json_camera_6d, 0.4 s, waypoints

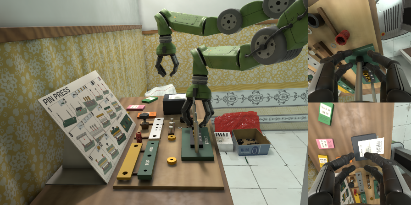R 68 -144 1153, 9 95 31, 96 0 -26, 22, tips 18 -19 147, 18 19 146, -18 19 146, -18 -19 147. L 164 78 908, -6 99 9, 87 10 -49, 35, tips 18 26 146, 18 -25 147, -18 -25 146, -18 25 146. Base. Camera 420, -9 -95 -31
{"right": {"position": [0.068, -0.144, 1.153], "rotation": [0.250, -0.318, 0.914, 0.964, -0.002, -0.265], "gripper": 0.022, "thumb": [0.018, -0.019, 0.147], "index": [0.018, 0.019, 0.146], "middle": [-0.018, 0.019, 0.146], "ring": [-0.018, -0.019, 0.147]}, "left": {"position": [0.164, 0.078, 0.908], "rotation": [0.496, -0.047, 0.867, 0.866, 0.099, -0.490], "gripper": 0.035, "thumb": [0.018, 0.026, 0.146], "index": [0.018, -0.025, 0.147], "middle": [-0.018, -0.025, 0.146], "ring": [-0.018, 0.025, 0.146]}, "base": [0.000, 0.000, 0.000]}

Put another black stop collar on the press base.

{"right": {"position": [0.068, -0.144, 1.153], "rotation": [0.250, -0.318, 0.915, 0.964, -0.003, -0.265], "gripper": 0.022, "thumb": [0.018, -0.019, 0.147], "index": [0.018, 0.018, 0.146], "middle": [-0.018, 0.018, 0.146], "ring": [-0.018, -0.019, 0.147]}, "left": {"position": [0.153, -0.012, 0.873], "rotation": [0.496, -0.047, 0.867, 0.866, 0.099, -0.490], "gripper": 0.034, "thumb": [0.018, 0.025, 0.147], "index": [0.018, -0.025, 0.147], "middle": [-0.018, -0.025, 0.146], "ring": [-0.018, 0.025, 0.147]}, "base": [0.000, 0.000, 0.000]}
